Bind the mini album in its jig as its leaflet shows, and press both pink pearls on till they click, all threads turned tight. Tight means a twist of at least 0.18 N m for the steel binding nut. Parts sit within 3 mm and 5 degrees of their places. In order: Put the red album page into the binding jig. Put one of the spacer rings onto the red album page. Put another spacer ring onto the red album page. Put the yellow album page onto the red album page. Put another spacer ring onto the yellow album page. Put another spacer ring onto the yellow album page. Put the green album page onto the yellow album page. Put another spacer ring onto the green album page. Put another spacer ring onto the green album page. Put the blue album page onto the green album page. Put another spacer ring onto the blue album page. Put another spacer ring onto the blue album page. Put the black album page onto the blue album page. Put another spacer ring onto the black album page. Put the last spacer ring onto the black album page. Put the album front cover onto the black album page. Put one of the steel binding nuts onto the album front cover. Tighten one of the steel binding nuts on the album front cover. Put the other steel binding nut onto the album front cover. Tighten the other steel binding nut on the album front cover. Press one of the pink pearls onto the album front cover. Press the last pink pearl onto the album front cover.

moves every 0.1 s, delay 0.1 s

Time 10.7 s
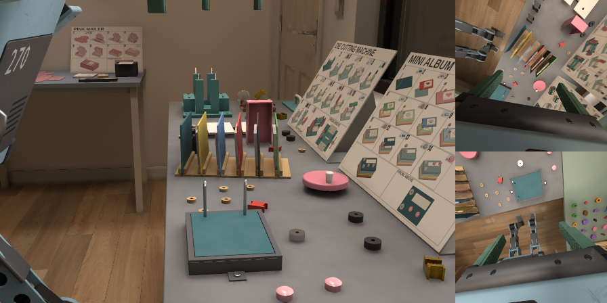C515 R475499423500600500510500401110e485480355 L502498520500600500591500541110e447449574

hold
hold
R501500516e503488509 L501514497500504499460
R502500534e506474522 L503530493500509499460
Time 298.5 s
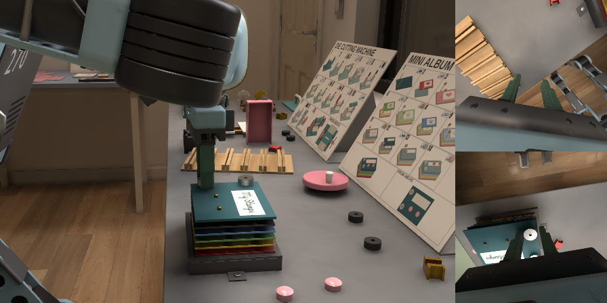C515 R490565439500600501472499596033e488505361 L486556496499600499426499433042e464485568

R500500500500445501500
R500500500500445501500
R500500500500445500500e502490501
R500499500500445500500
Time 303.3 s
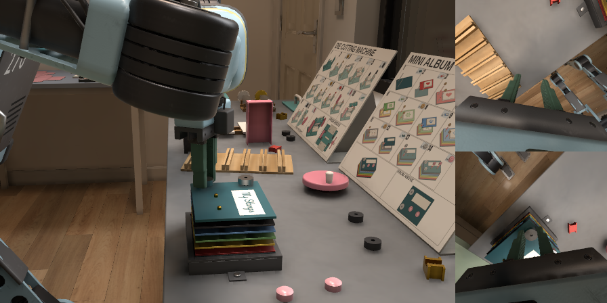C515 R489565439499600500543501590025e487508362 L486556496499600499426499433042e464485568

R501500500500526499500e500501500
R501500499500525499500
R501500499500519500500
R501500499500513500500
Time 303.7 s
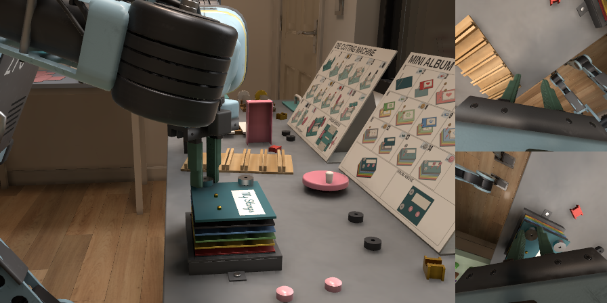C515 R489565439499600500573501568025e487510362 L486556496499600499426499433042e464486568

R501500499500510500500
R500500500499509500500
R500500500499509500500
R500500499500509500500
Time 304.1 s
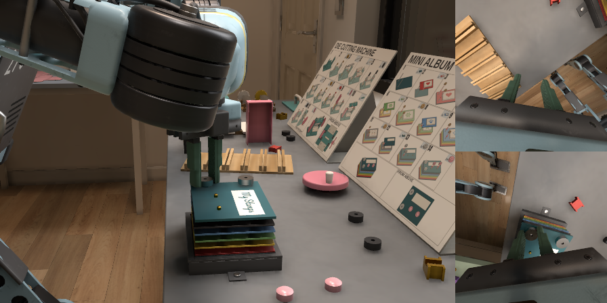C515 R489565439499600499582501557025e486511362 L486556496499600499426499433042e464485568

R500500499500506500500
R500500499500503500500
R500500500500502500500
R500500500500500500500
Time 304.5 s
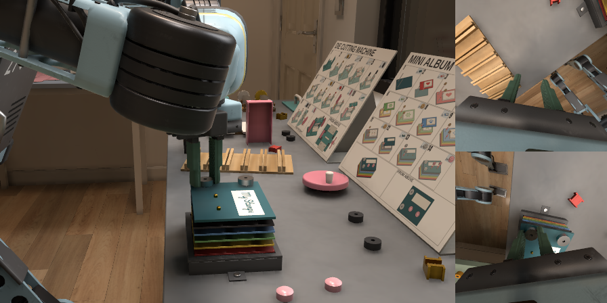C515 R489565439499600499586501551025e486511362 L486556496499600499426499433042e464485568

hold
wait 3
R500500500500506500500
R500500500500512500500
R500500500500515500500
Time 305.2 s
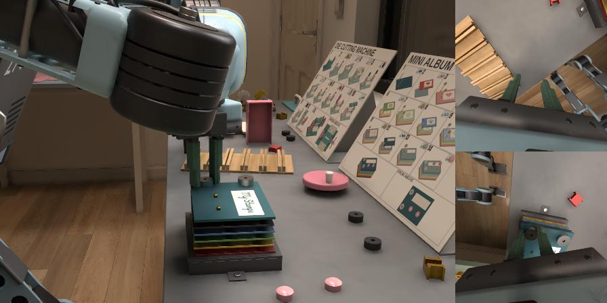C515 R489565439499600499588501548025e486511362 L486556496499600499426499433042e464486568

R500500500500515500500
R500500500500514500500
R500500500500513500500
R500500500500509500500
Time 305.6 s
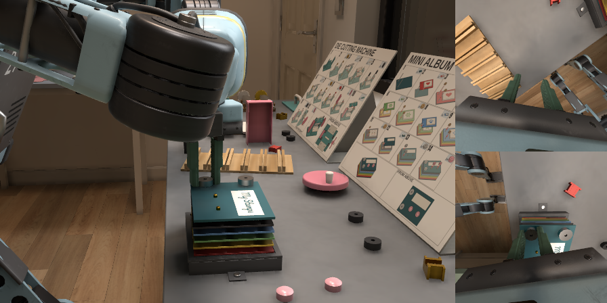C515 R489565439499600499596501529025e486513362 L486556496499600499426499433042e464486568

R500500500500505500500
hold
hold
R500500500500501500517
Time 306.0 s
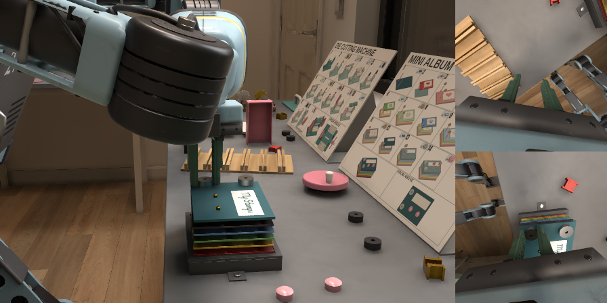C515 R489565439499600499598501521025e486513362 L486556496499600499426499433042e464485568

hold
hold
hold
hold
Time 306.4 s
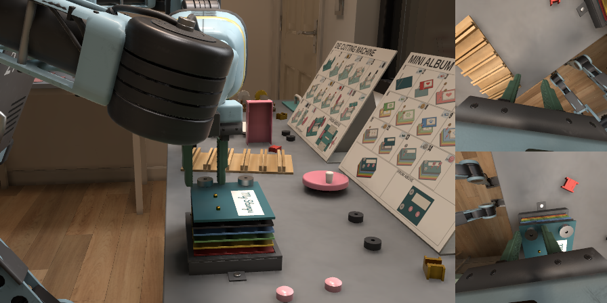C515 R489565439499600499598501521042e486513362 L486556496499600499426499433042e464485568

hold
R500498499
R503487497500499500500
R508477492500496500500
R520482479500489500500
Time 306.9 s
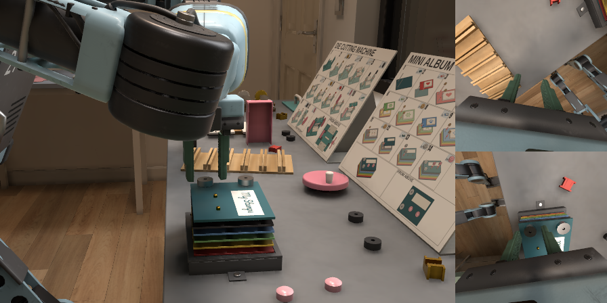C515 R490561438499600500598501522042e486512361 L486556496499600499426499433042e464486568

R531494467500483500500
R537503461500480500500
R539506459500479500500e488490473
R539507460500479500500e489489477
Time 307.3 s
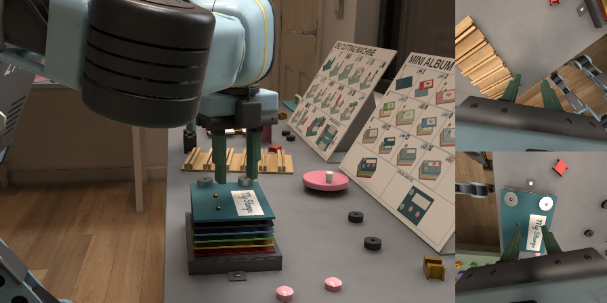C515 R504559424499600500589501546042e482507351 L486556496499600499426499433042e464486568

R539508460500479499500
R539508460500479499500
R538509460500479500500
R536512462500479500500
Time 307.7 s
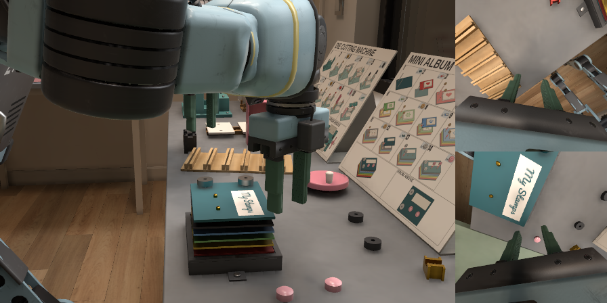C515 R521563406500600500570500571042e478504343 L486556496499600499426499433042e464485568

R531516466500482499500
R520520478500488499500
R509522491
R502515498499498500500
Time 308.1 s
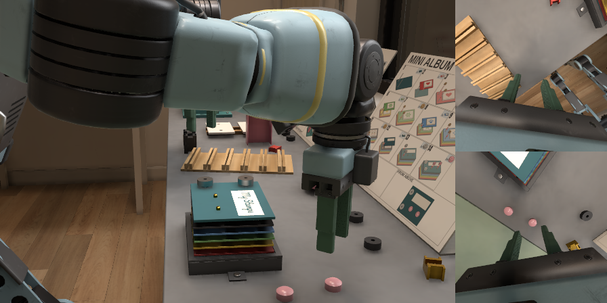C515 R532570394500600501553499585042e476505341 L486556496499600499426499433042e464485568

hold
hold
hold
hold
R501513502500500500496
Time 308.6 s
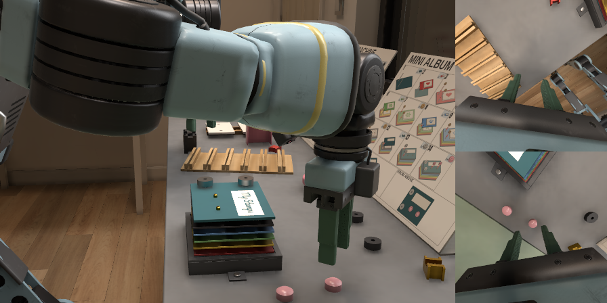C515 R532573394500600500552500585042e476507342 L486556496499600499426499433042e464485568

R502526504
R501529503
R501523501
R500513500
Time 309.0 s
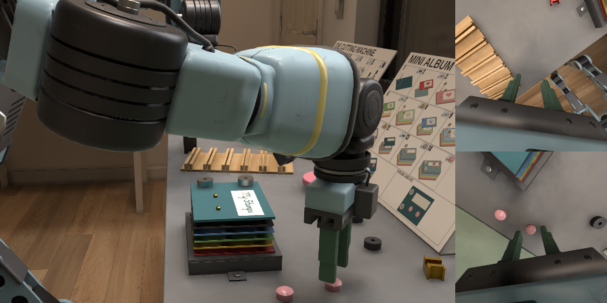C515 R533581395500600500552500585038e477510344 L486556496499600499426499433042e464486568

R500504500500499499500
hold
hold
hold
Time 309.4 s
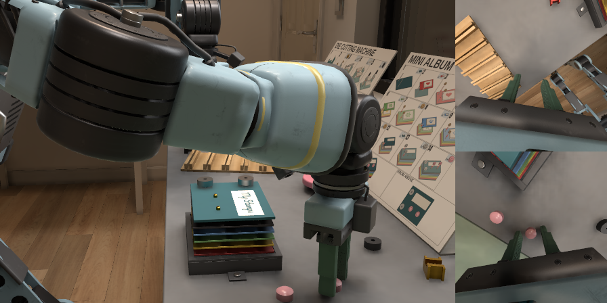C515 R533585395501600500551500586038e477512345 L486556496499600499426499433042e464485568

R500500500500500500462
hold
hold
hold
hold
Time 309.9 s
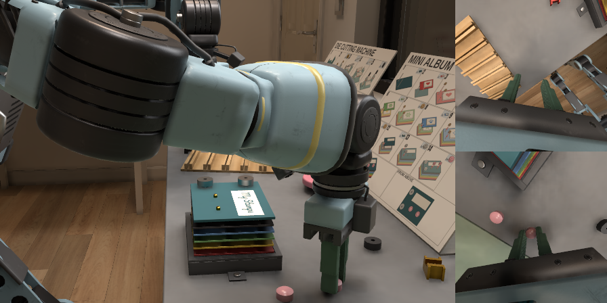C515 R533585395500600500551500586021e477512345 L486556496499600499426499433042e464485568

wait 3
R500483500
R499466501500501500500
R495452504500504500500e501477492 L500500499
R487450508501508501500 L500500497
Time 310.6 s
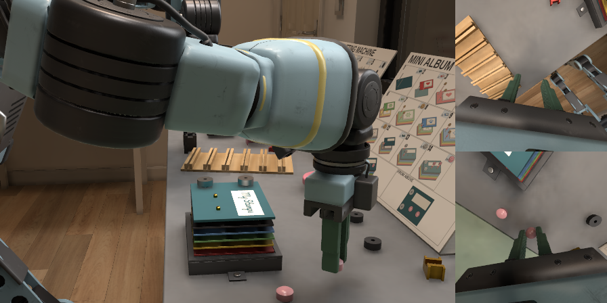C515 R533575395501600500552500585021e477509343 L486556496499600499426499433042e464485568

R473464516501516501500 L501500494
R459483523500524501500 L501500491
R453494527500528500500 L501500489
R452498527500529500500 L501500489
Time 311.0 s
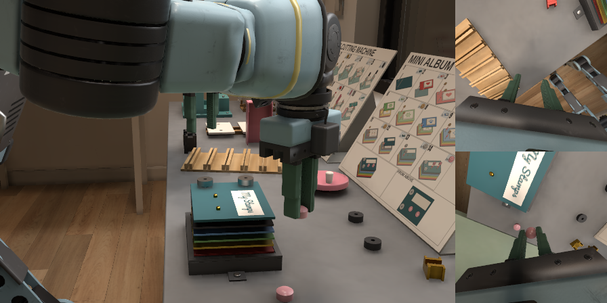C515 R519561403501600500574499568021e475503339 L486556493499600499426499433042e465486566

R452500527501529501500 L501500489
R453500527501528501500 L501500490
R462500522500523501500e504505507 L501500492
R473500515500516501500e504502506 L501500494
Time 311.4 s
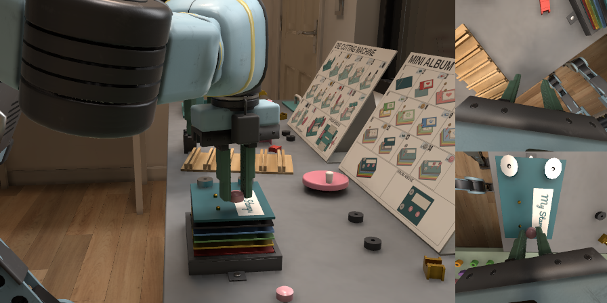C515 R499561414501600500595499532021e475506340 L486556488499600499426499433042e468486562

R486500508500508500500
hold
hold
R501500500501500501500
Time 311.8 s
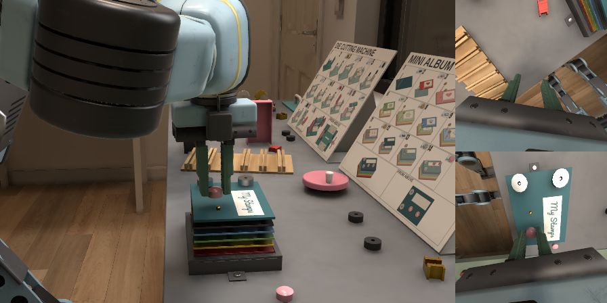C515 R494561417501600500598499521021e476507342 L487556487499600499426499433042e469486561

hold
R500500500500500500500
hold
hold
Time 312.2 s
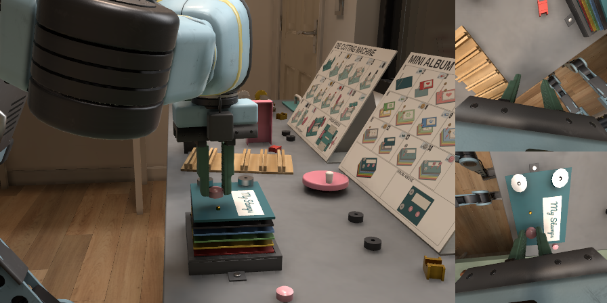C515 R494561417500600501598500521021e476507342 L487556487499600499426499433042e469486561

hold
R502503494
R503507488
R502508491
R501506497
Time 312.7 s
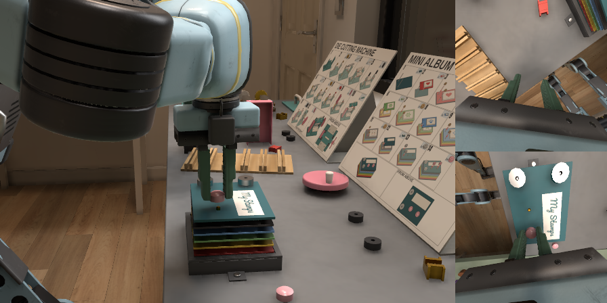C515 R495562415500600500598500521021e474507340 L487556487499600499426499433042e469486561

R500505500
R500506500
R500507500
R500507500
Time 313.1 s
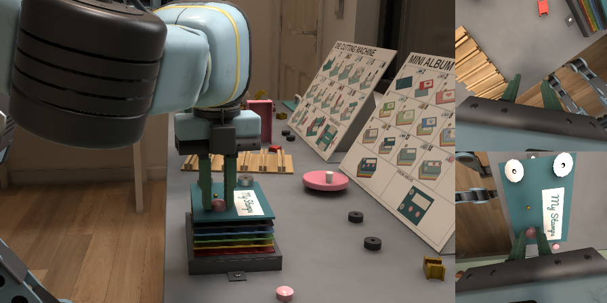C515 R495565414500600500598500521021e474508339 L487556487499600499426499433042e469486561

hold
hold
R500503500
R500499500
R500498500
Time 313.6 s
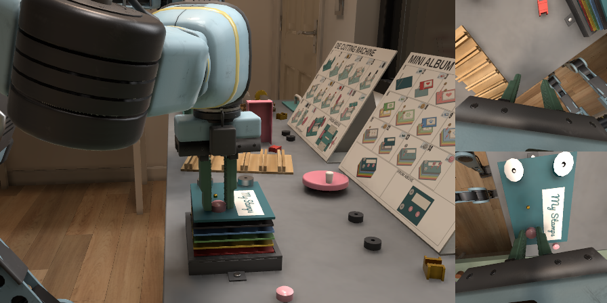C515 R495565414500600500598500521021e474508339 L486557487499600499426499433042e469486561

hold
hold
hold
R500499500500500500517
hold
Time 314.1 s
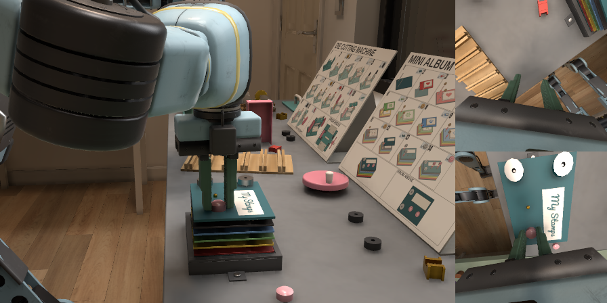C515 R495565414500600500598500521021e474508339 L487556487499600499426499433042e469486561

hold
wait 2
R500500500
R501498499
R505488495
